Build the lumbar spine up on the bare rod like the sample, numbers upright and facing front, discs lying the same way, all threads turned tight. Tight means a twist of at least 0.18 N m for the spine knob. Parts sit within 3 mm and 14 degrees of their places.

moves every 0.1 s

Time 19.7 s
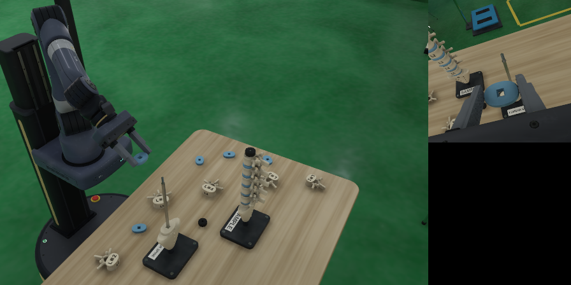C540 R454688459567562459448500414047e374633558

B510482515
B506488509
B502495504
hold
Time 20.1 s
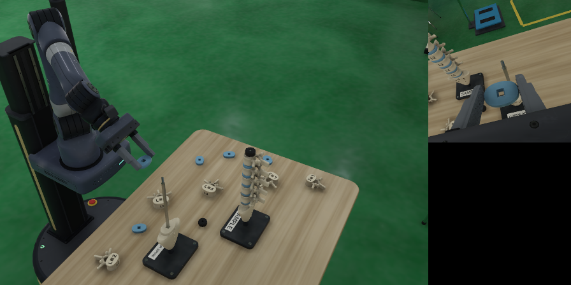C540 R456688457568562461450500413047e374633552

hold
hold
hold
R498499494
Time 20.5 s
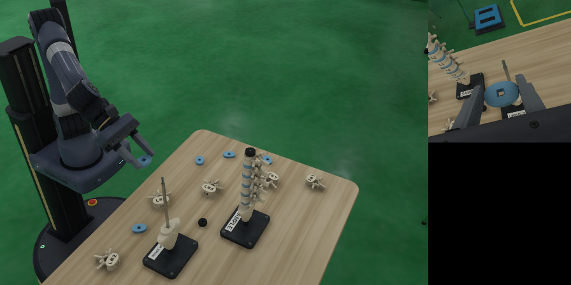C540 R456688457568562461450500413047e374633553

R497499489
R498500492
hold
hold
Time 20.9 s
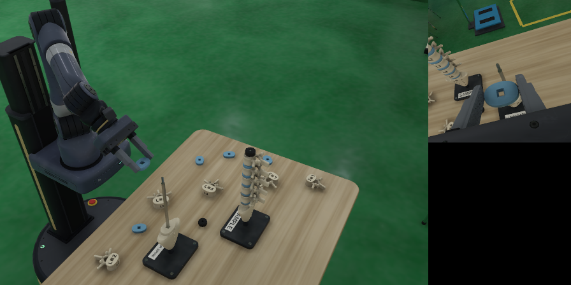C540 R455688455568562461450500413047e375633551

R510500494
R521500488499501500500
R529501484499501499500
R528501484
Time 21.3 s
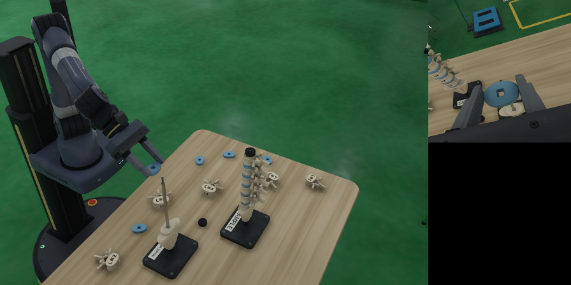C540 R465688449568561460450500414047e379634545

R520505489500501499500
R509509495
R502511498
R499514499
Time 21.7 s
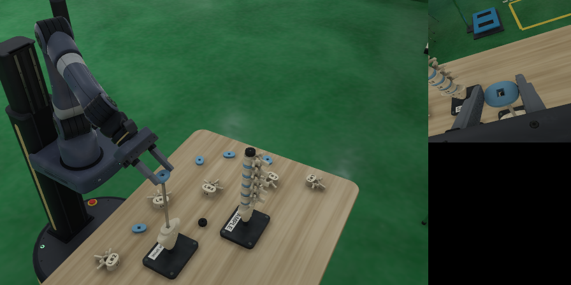C540 R469692447568561459449500414047e383635540

R499518500
R499523500
R500531500
R499540500
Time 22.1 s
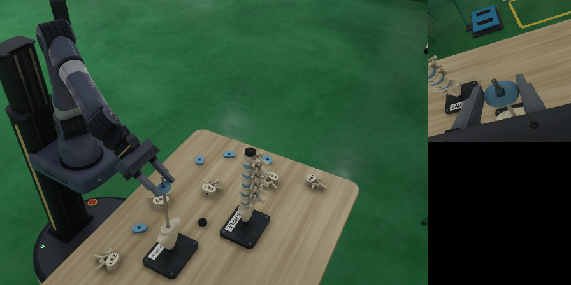C540 R469704447568560459449500414047e384635537

R499545499
R499546499500500501500
R499546499
R499546499
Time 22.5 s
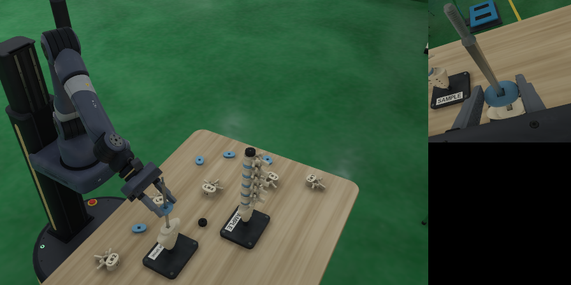C540 R469724447568561460449500414047e389638530

R499544499
R498540499500501501500
R498530499
R499519498
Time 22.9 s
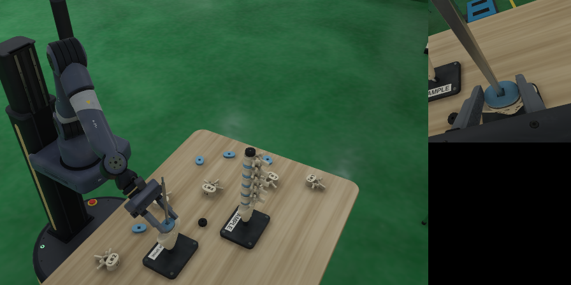C540 R468740447568561459449500414047e395643522

R499509499
hold
hold
R498503499499500502514
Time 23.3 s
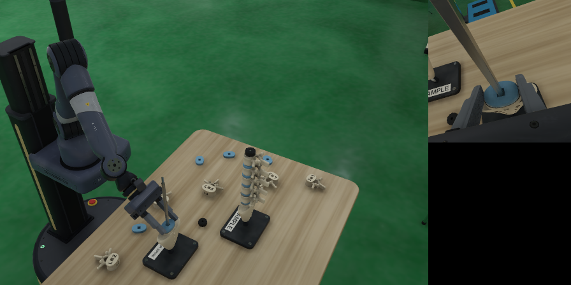C540 R469740447568561459449500414047e396643520

hold
hold
hold
hold
hold
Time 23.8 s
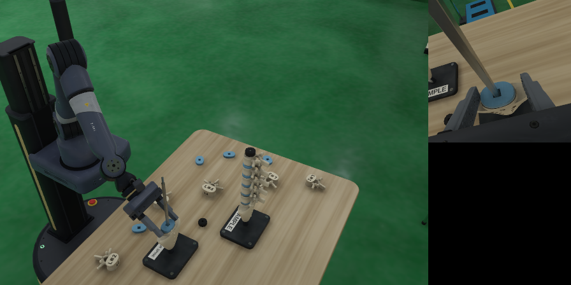C540 R468740446568561458448499415061e395643520

R493496508
R485489513500498501500
R482487517500496501500
R483494521500493501537
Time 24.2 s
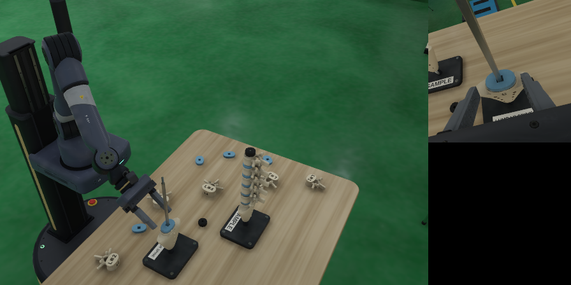C540 R462737452569561461451499413061e391640525

R486504527500488500500
R489512533500483500500
R490516537500482501500
R490519539500482502500
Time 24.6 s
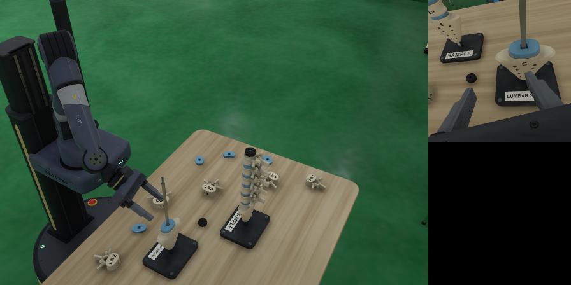C540 R457742467576562478474499404077e388639527

R491521540500481502500
R492523540501481501500
R493523540501482500500
R493523540500482500500
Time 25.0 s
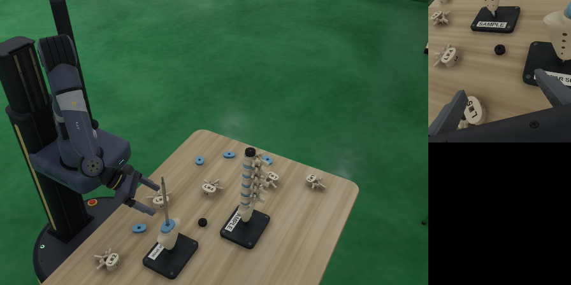C540 R453751484578562500501499400098e388640523

R493523540500482500500
R492523540500482500500
R493519533500485500500
R495514524500489500500
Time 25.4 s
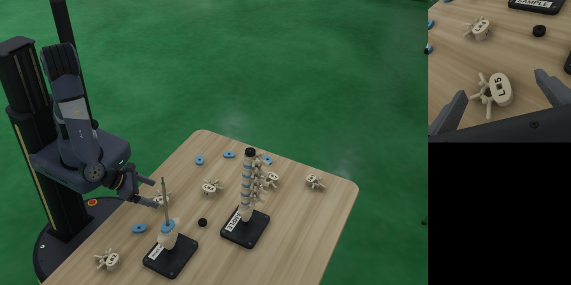C540 R450760500576562519525499403098e391644517

R497508514500493500500
hold
hold
hold
R505508506501500500500
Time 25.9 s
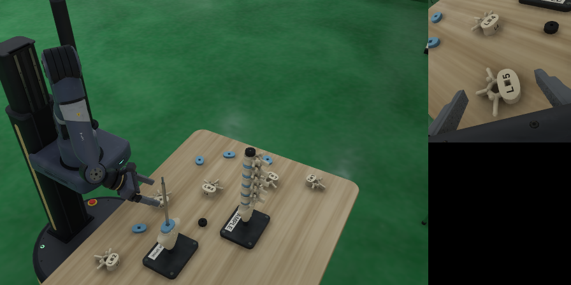C540 R450761502575562522529499404098e393645515

R511516511502500500500
R511520509503500500500
R509520505
R505515503501500501500
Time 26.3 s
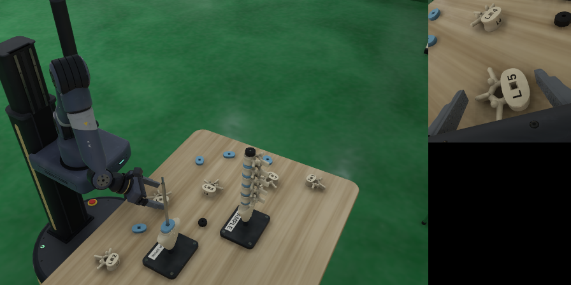C540 R454769506575561524529502404098e400651509

R503508502501500501500
R501503501
hold
hold
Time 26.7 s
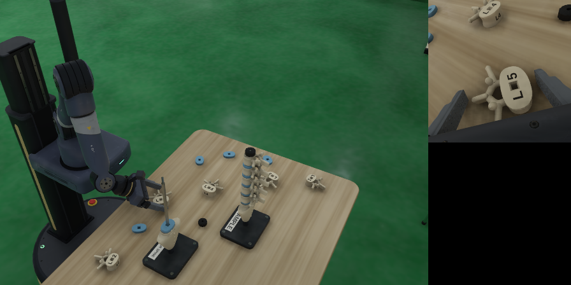C540 R455772506575562524529503404098e401652507

R499499500500500500473
hold
hold
hold
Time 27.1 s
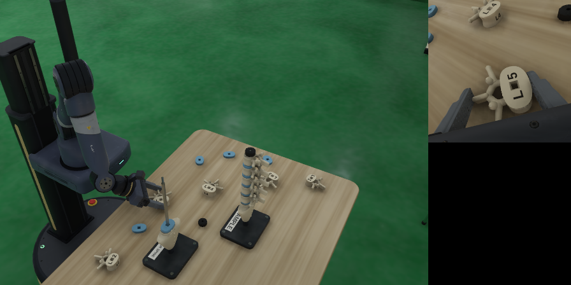C540 R455772506575562524529503404078e401652508

hold
hold
R500500500500500500493
R500500500500500500504
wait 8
R500487500
R501474499500502500500
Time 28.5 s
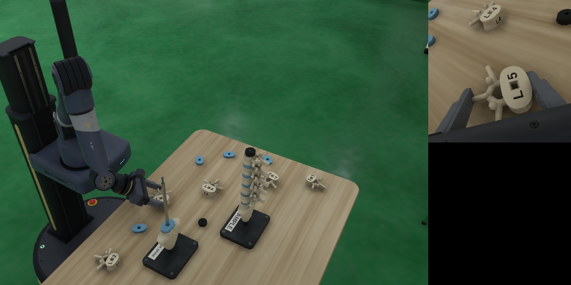C540 R455768506575562524528503404077e400651509

R504469495500507501500
R508471489500513501500
R510474485500517501500
R510477484500519502500
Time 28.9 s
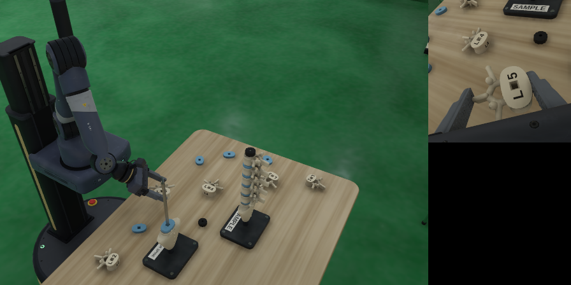C540 R459756501577564508508503400077e395642523

R510478484500519501500
R510479484500519501500
R509480484500519501500
R509479484500520501500
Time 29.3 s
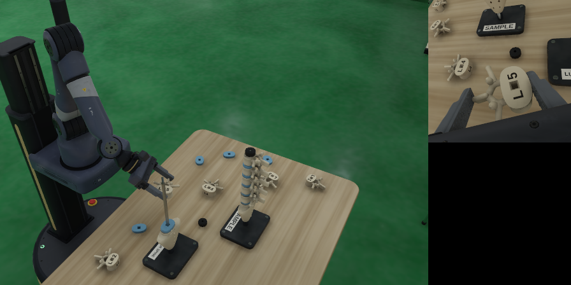C540 R463748493574566486479503402077e391637534

R508479484499519500500
R508479484499519500500
R509479484499519501500
R509478484499519501500
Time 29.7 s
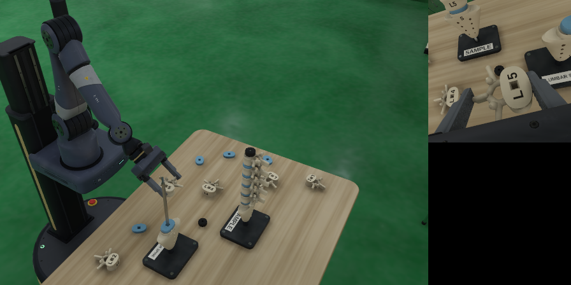C540 R467739486566566465452501412077e387635542

R510477483498519500500
R510476482498519500500
R510476482499519500500
R510475483499519500500
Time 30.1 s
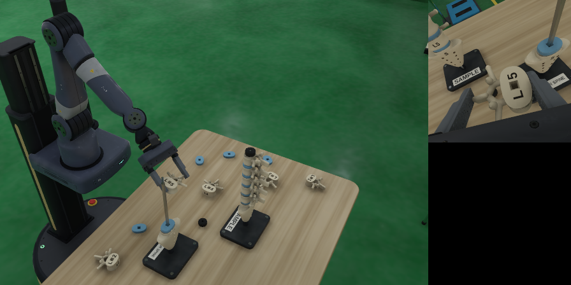C540 R472729479553566446429499430077e387634546

R509476483499519500500
R509476483499519500500
R508477484499519500500
R508478485500519500500
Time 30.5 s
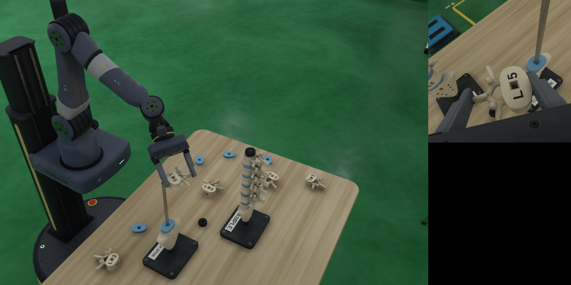C540 R476719471535565432412498453077e391635546

R507478485500519500500
R506479486500519500500
R505480487499519500500
R505480487499520500500
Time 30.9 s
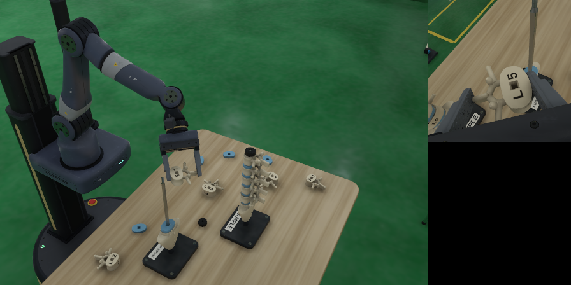C540 R479710465513564425402498481077e399638543

R505480487500520500500
R505480488500519500500
R505480488499518501500
R505479488499519501500
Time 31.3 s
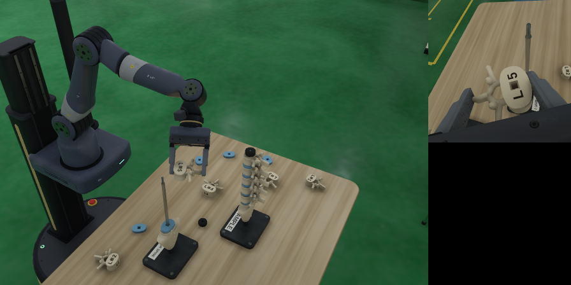C540 R482702460491564424401497509077e410643539

R505479488498519501500
R505478488498519501500
R505477488498519500500
R504478488498519499500
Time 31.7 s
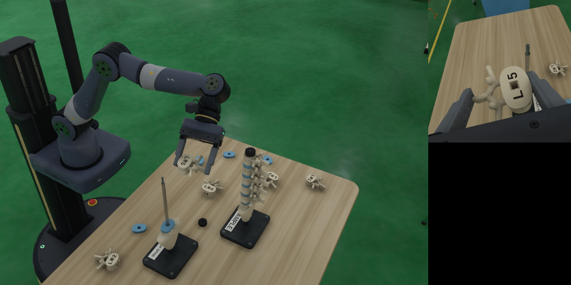C540 R485692455469562428407497538077e424652533

R503481491498515499500
R502485493498511498500
R500491497498506498500
R499496499
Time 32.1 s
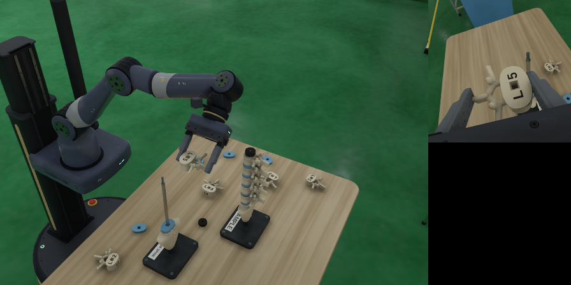C540 R486688452460561432414500551077e433662528

hold
R499499500500500500500
hold
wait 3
R498499500
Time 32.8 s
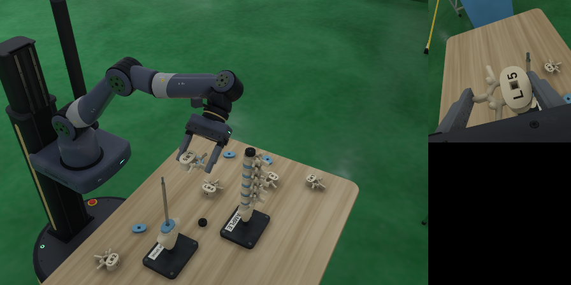C540 R486687452460561432414500551077e433662528

hold
hold
hold
R488498494
R477498488
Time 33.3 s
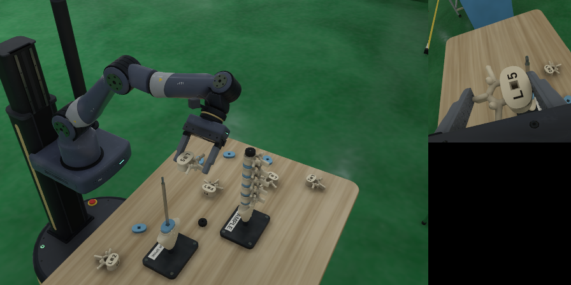C540 R483687451460561432414500551077e432661528

R468499482
R466500481501500500500
R472502484
R481505490
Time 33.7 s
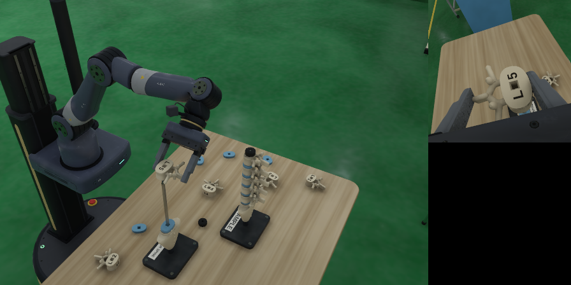C540 R471688443460562432414499551077e422653527

R491509496
R496510499
R499514500
R499519500
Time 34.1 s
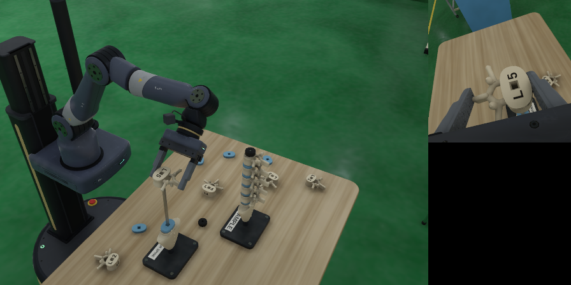C540 R470694442460562432414499551077e420652527

R499527501
R499533501
R499540501
R499543501
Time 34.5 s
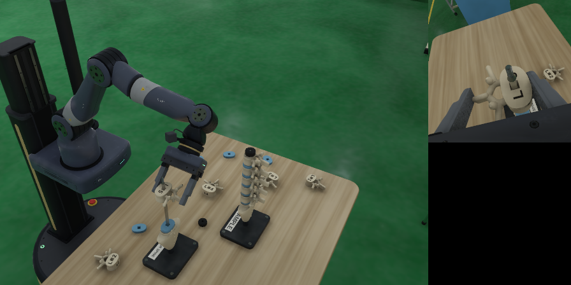C540 R469710443460562432414499551077e422653526

R499545500
R498545500
R498544501
R499541501
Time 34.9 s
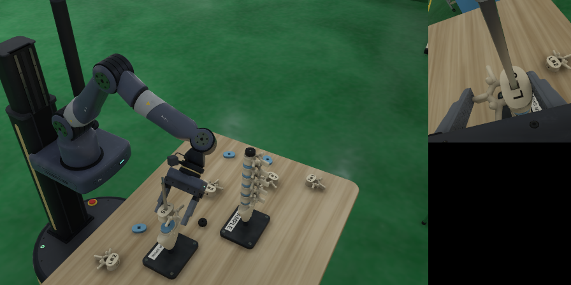C540 R469730443460562432414500550077e425657524

R499531501
R498518501
R498508501
hold
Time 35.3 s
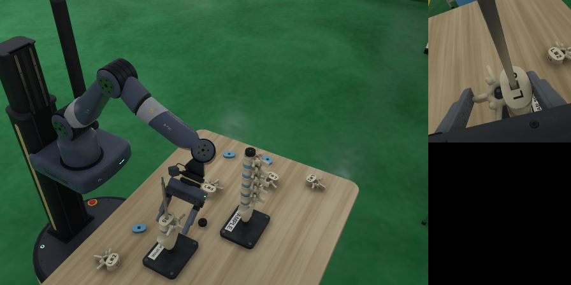C540 R469737443460562432414500550077e428660522

hold
R498499500501501500514
hold
R499499500500500500500
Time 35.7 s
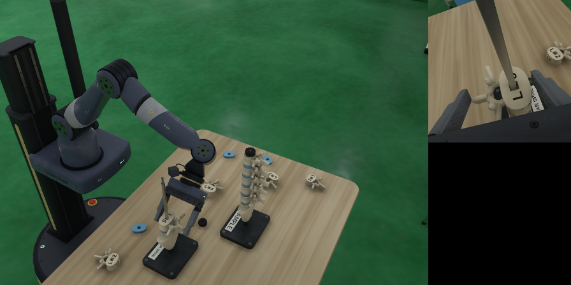C540 R469737443460562433414499551091e428660522

hold
hold
hold
R504491509
R509484518500499500500
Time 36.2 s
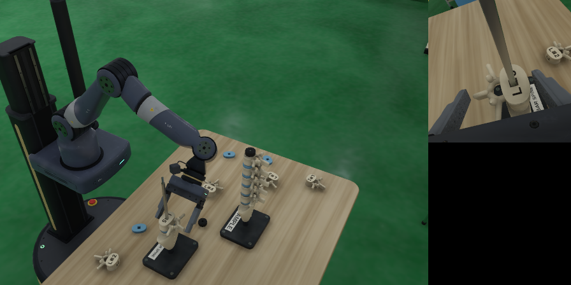C540 R471735446460562432414499551091e428660523

R510485523500496500500
R508492525499492500478
R503500526498488499500
R497508526498484498500
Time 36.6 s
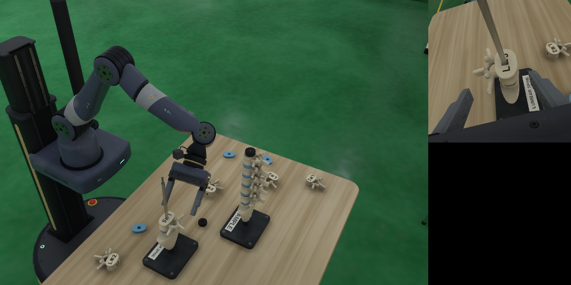C540 R473733456471561426407501537078e425654530

R487515526498482498500
R477519526498483498500
R469523523499485499500
R464527520499487501500
